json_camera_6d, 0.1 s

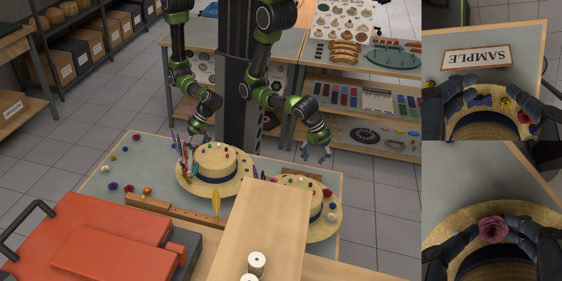R -57 30 1578, 1 78 62, 87 -31 38, 32, tips 0 -25 145, 12 24 147, -12 24 146. L 419 73 1433, 1 78 62, 88 29 -38, 40, tips 0 29 146, 12 -28 146, -12 -28 146. Base. Camera 1086, -1 -78 -62
{"right": {"position": [-0.057, 0.030, 1.578], "rotation": [-0.493, -0.537, 0.685, 0.870, -0.312, 0.382], "gripper": 0.032, "thumb": [0.000, -0.025, 0.145], "index": [0.012, 0.024, 0.147], "middle": [-0.012, 0.024, 0.146]}, "left": {"position": [0.419, 0.073, 1.433], "rotation": [0.479, -0.550, 0.684, 0.878, 0.292, -0.379], "gripper": 0.040, "thumb": [0.000, 0.029, 0.146], "index": [0.012, -0.028, 0.146], "middle": [-0.012, -0.028, 0.146]}, "base": [0.000, 0.000, 0.000]}

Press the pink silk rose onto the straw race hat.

{"right": {"position": [-0.057, 0.034, 1.582], "rotation": [-0.493, -0.537, 0.684, 0.870, -0.312, 0.382], "gripper": 0.017, "thumb": [0.000, -0.010, 0.140], "index": [0.012, 0.010, 0.143], "middle": [-0.012, 0.013, 0.142]}, "left": {"position": [0.419, 0.073, 1.433], "rotation": [0.479, -0.550, 0.684, 0.878, 0.293, -0.379], "gripper": 0.039, "thumb": [0.000, 0.029, 0.146], "index": [0.012, -0.028, 0.146], "middle": [-0.012, -0.028, 0.147]}, "base": [0.000, 0.000, 0.000]}
